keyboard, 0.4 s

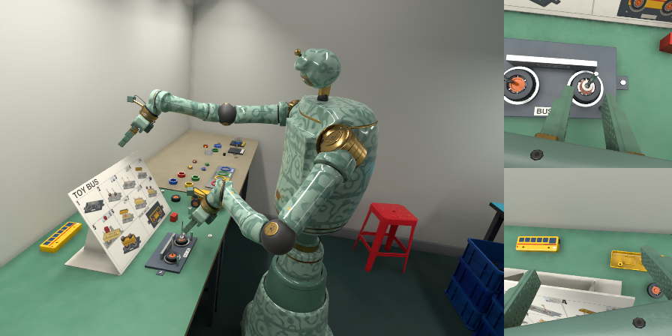R -454 393 1147, -63 77 -11, -17 0 98, 110. L -155 629 940, -54 83 16, 28 0 96, 31. Base. Camera 720, 4 37 93, 99 -12 0

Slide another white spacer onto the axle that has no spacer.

L> d76 r1 w17 e9 z7
